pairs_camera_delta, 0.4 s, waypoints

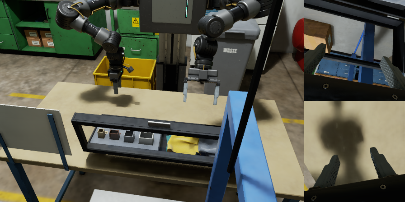R -188 -69 1412, -1 83 55, -15 54 -83, 59. L 186 -2 990, -10 100 0, 99 10 -12, 104. Base. Camera 884, 0 -80 -60

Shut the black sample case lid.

R: position x=+0 y=+0 z=+0 | L: position x=-145 y=-6 z=-64 rotation rx=-22.7 ry=-2.0 rz=+2.3 | base forward=+0 left=+0 turn_left=+0.0
